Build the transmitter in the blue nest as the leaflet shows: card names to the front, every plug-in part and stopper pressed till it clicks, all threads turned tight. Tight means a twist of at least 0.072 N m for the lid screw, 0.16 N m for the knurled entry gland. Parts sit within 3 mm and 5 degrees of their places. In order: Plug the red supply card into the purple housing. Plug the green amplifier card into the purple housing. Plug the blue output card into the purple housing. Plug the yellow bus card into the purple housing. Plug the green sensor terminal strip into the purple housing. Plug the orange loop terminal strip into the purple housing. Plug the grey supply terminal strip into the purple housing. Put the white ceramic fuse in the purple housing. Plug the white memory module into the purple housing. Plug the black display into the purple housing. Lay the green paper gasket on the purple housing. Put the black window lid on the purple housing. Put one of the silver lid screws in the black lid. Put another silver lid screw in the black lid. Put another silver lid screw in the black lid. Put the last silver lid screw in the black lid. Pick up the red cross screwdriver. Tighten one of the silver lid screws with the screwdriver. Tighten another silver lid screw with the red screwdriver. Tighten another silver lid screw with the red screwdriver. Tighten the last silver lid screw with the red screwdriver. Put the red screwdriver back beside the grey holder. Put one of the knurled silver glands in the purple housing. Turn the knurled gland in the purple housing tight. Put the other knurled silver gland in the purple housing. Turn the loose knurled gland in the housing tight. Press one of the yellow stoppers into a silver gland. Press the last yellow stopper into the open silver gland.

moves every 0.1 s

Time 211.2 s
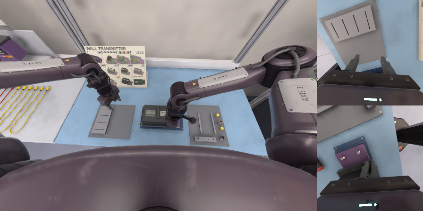C560 R521655306500600499469499405008e586551309 L435643334500600500541500591064e387542287 E500560

hold
R501501499
R501503499
hold
hold
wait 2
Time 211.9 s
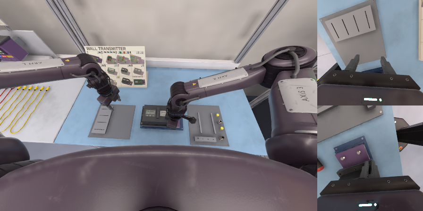C560 R521655306500600499469499405008e586551309 L435643334500600500541500591064e387542287 E500560

hold
R500500499
R499498499
hold
hold
R501501498
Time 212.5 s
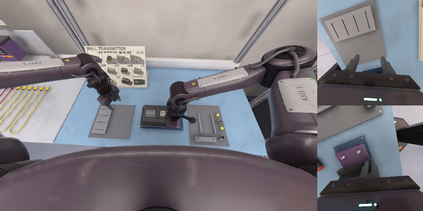C560 R521655306500600499469499405008e586551309 L435643334500600500541500591064e387542287 E500560

R501503498
hold
R501502499
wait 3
R501500499
R501498499
hold
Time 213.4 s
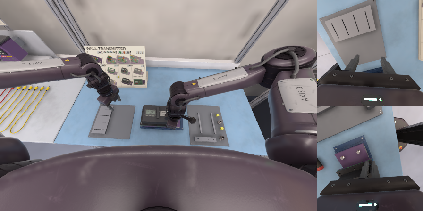C560 R521655306500600499469499405008e586551309 L435643334500600500541500591064e387542287 E500560

hold
R501501498
R501503498
hold
R501502499
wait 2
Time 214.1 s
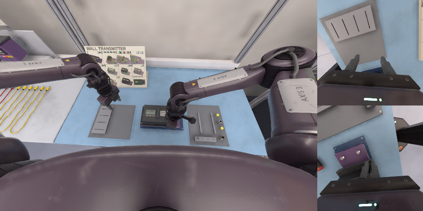C560 R521655306500600499469499405008e586552309 L435643334500600500541500591064e387542287 E500560

hold
R501500500
R502498500
hold
hold
R501501499
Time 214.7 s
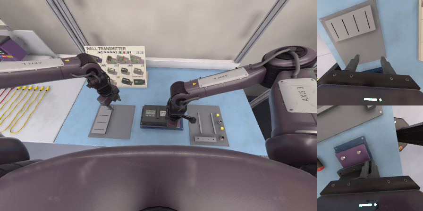C560 R521655306500600499469499405008e586551309 L435643334500600500541500591064e387542287 E500560

R500503499
hold
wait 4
R500500499
R500498498
hold
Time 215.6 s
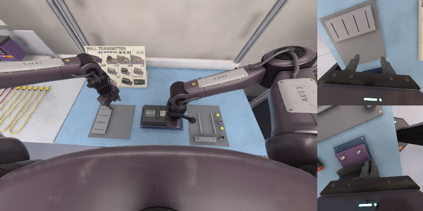C560 R521655306500600499469499405008e586551309 L435643334500600500541500591064e387542287 E500560

hold
R501501499
R501503499
hold
hold
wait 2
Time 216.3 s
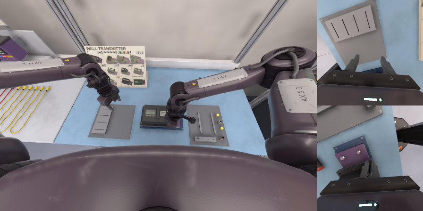C560 R521655306500600499469499405008e586552309 L435643334500600500541500591064e387542287 E500560

hold
R501500499
R501498499
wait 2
R501501498
R501503498
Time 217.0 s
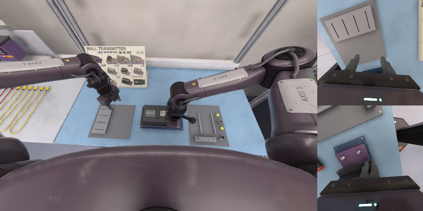C560 R521655306500600499469499405008e586552309 L435643334500600500541500591064e387542287 E500560

hold
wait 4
R501500499
R500498500
hold
hold
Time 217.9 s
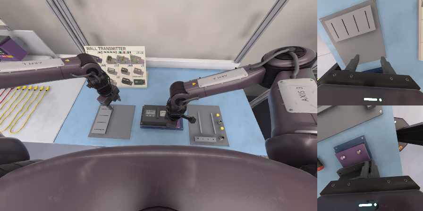C560 R521655306500600499469499405008e586552309 L435643334500600500541500591064e387542287 E500560

R501501498
R501503498
hold
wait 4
R501500499
R501498499
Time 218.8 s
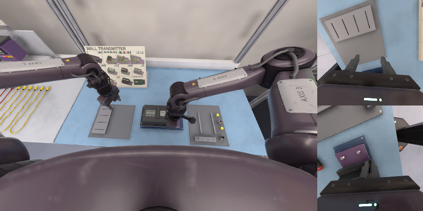C560 R521655306500600499469499405008e586552309 L435643334500600500541500591064e387542287 E500560

hold
hold
R500501498
R500503498
hold
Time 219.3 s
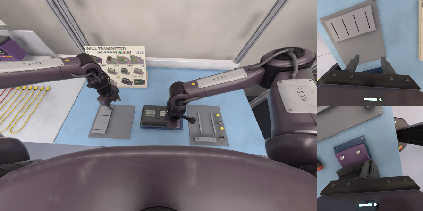C560 R520655306500600499469499405008e586552309 L435643334500600500541500591064e387542287 E500560

hold
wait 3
R501500500
R502498500
hold
hold
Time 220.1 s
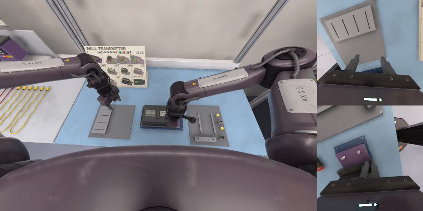C560 R521655306500600499469499405008e586552309 L435643334500600500541500591064e387542287 E500560

R500501498
R500503499
R501502499
hold
hold
hold
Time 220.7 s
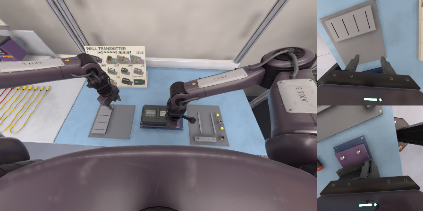C560 R521655306500600499469499405008e586552309 L435643334500600500541500591064e387542287 E500560

hold
R501500500
R501498500
hold
hold
R500501499
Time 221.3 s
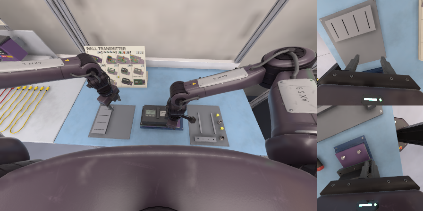C560 R521655306500600499469499405008e586552309 L435643334500600500541500591064e387542287 E500560

R500503499
hold
hold
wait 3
R501500498
R502498498
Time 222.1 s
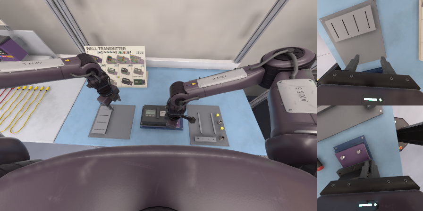C560 R520655306500600499469499405008e586552309 L435643334500600500541500591064e387542287 E500560

hold
hold
R501501498
R501503499
hold
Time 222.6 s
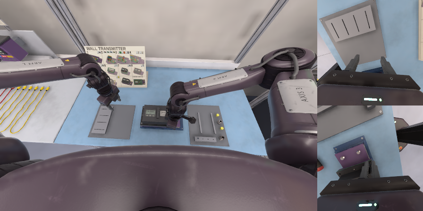C560 R521655306500600499469499405008e586552309 L435643334500600500541500591064e387542287 E500560

hold
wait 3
R501500499
R501498499
R500498500
R499497500499500500500
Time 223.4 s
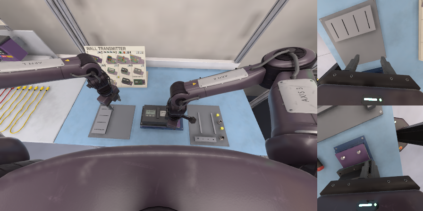C560 R521655306500600499469499405008e586552308 L435643334500600500541500591064e387542287 E500560

R499498499
hold
R501502499
R501504499
R501503499
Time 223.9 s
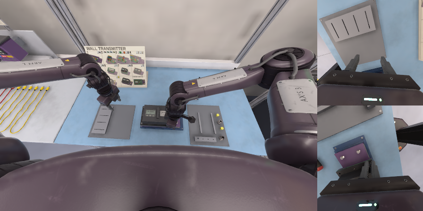C560 R520655306500600498469498405008e586553309 L435643334500600500541500591064e387542287 E500560

hold
hold
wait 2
R501502499
R501504499
hold
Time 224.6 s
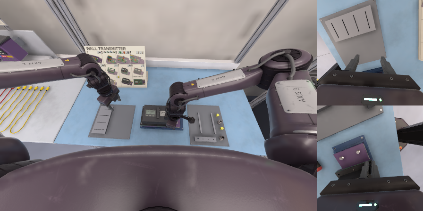C560 R520657306500600498469498405008e585553309 L435643334500600500541500591064e387542287 E500560

hold
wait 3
R500502499
R500503499
R501502499
hold
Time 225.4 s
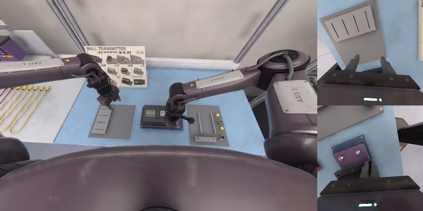C560 R520658306500600498469498405008e585554309 L435643334500600500541500591064e387542287 E500560

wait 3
R501499499500500500510
R501500499500500500507
hold
hold
R501499499
hold
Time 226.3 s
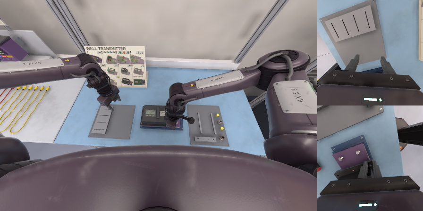C560 R520658306500600498469498405015e585554309 L435643334500600500541500591064e387542287 E500560

hold
hold
R501489499
R501476499e503483500
R501465499
R503460498500499500505
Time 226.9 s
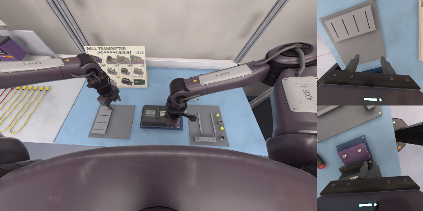C560 R520649306500600498469498405015e587548308 L435643334500600500541500591064e387542287 E500560

R514468493500495500500
R527481487500491500500
R538499483500488500500
R544513481501486500500e538502476
R546520480501486500500
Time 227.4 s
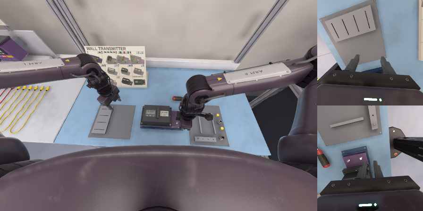C560 R535642300500600499486499401020e602543299 L435643334501600500541500591064e387542287 E500560

R544521481500486500500
R542522481500486500500
R541523481501486500500e538518456
R536523484501488500500e532523454
R529522487500490500500e523517463
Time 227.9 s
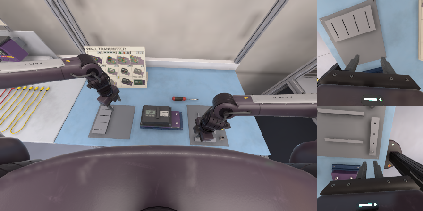C560 R557655290500600500511500401020e622552277 L435644334500600500541500591064e387542287 E500560

R519519492500492500500e511510478
R509515496501494500500e504508489
R503508498
hold
hold
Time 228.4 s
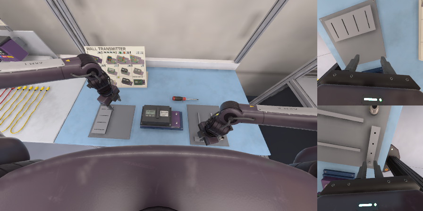C560 R563662288500600500520500402020e626556270 L435644334500600500541500591064e387542287 E500560

hold
hold
hold
R499500499
R498500500
hold
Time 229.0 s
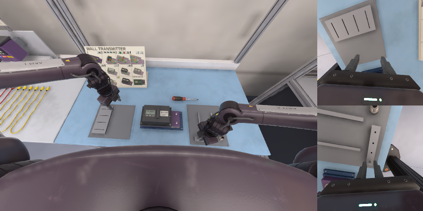C560 R562662288500600500520500402020e625556270 L435644334500600500541500591064e387542287 E500560

hold
hold
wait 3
R500507499
R500515499500499499500
R500516499
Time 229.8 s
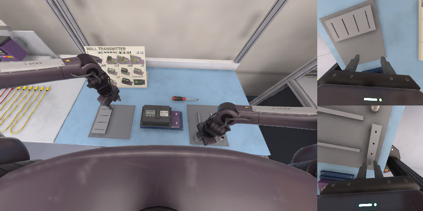C560 R562665288500600500521500402020e624557272 L435644334500600500541500591064e387542287 E500560

R500512500
R500507499
hold
hold
R500499498500500500480
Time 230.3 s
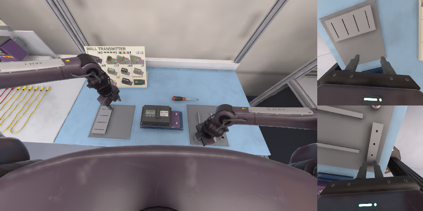C560 R562669289501600500521500402020e623559274 L435644334500600500541500591064e387542287 E500560

hold
hold
hold
hold
hold
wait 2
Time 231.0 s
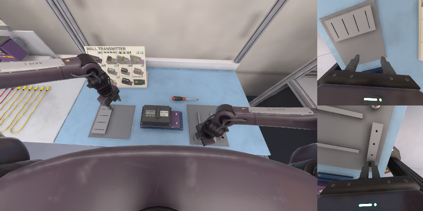C560 R562669288501600500521500402008e624559274 L435644334500600500541500591064e387542287 E500560

hold
hold
R500494499
R500487500
R497480503
R494476507
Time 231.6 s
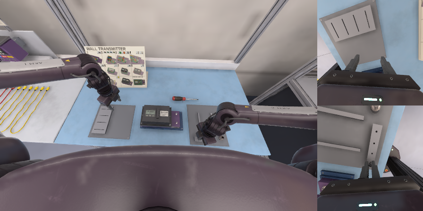C560 R562665289501600500521500402008e624557272 L435644334500600500541500591064e387542287 E500560

R485473517
R477473526e481489533
R471474533e476489539
R469475536500501500500e472489537
R468477536e471489535
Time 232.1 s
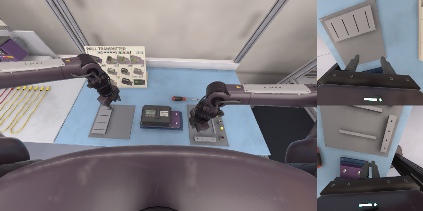C560 R550649304501600500520500402008e615551288 L435644334500600500541500591064e387542287 E500560

R468477536e469488531
R468477536e466480529 Le501500502
R469477537e466477526
R468479537e464475523
R469484536e463481520
